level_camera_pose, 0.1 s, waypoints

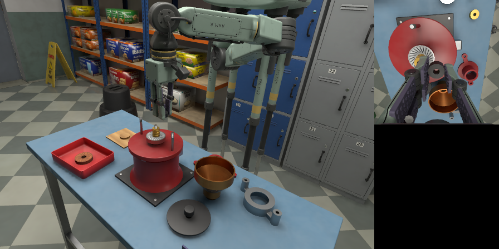R -54 288 623, 0 100 0, 70 0 71, 24. Camera 512, 2 47 88, 100 -5 0
R486572406500600500570500571024

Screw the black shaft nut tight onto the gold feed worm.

R481573399500600499501501600000
